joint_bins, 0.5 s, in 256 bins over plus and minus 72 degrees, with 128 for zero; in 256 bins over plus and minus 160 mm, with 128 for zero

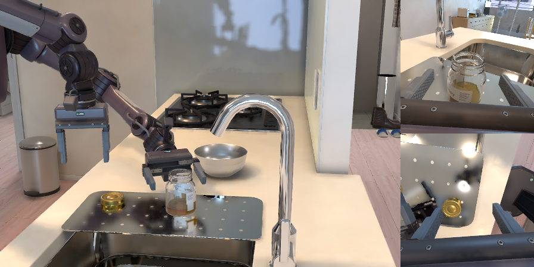R joints 119 12 -122 96 -62 26 -126, 484 -38 137, 0 0 -100, -89 -46 0, 84. L joints 42 38 -63 77 -6 15 -129, 671 58 71, 63 -76 -17, -77 -64 0, 110. Torso joints 739. Camera 1168 -953 495, -38 88 -26, 92 40 -1

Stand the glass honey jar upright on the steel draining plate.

128 128 128 128 128 128 128 194 144 151 133 160 95 104 149 255 128
